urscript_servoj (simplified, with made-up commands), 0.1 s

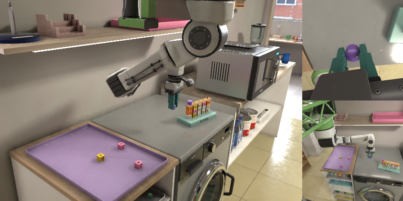R joints -16 57 87 105 -58 -101 -94, 633 -278 145, -1 1 -100, 14 -99 -1, 25. Torso joints 580. Base. Camera -82 704 624, 62 -70 -35, -74 -67 3
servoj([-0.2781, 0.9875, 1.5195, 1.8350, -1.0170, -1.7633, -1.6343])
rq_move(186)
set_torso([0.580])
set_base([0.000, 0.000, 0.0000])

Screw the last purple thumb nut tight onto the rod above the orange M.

servoj([-0.1559, 1.0035, 1.4701, 1.7522, -1.0250, -1.7482, -1.8312])
rq_move(213)
